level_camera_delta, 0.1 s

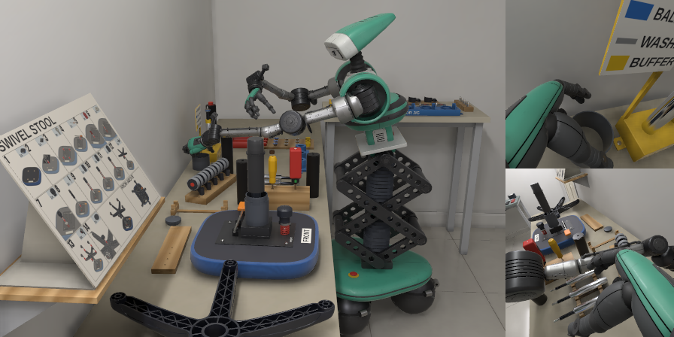R 40 501 2201, 54 64 -54, -71 0 -70, 86, tips 15 -4 125, 24 97 126, 6 97 126, -9 40 66, -21 39 59. L -251 693 2306, 9 68 73, 99 0 -13, 96, tips 15 9 124, 23 -103 125, 7 -103 125, -10 -40 66, -21 -39 60. Base. Camera 777, -1 32 95, 100 2 0

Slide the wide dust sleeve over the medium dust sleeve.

R499519500500500499501t500500500i500500500m500500500r500500500l500500500 L501520501500501498500t500500500m500500500r500501500l500500499 B500500500
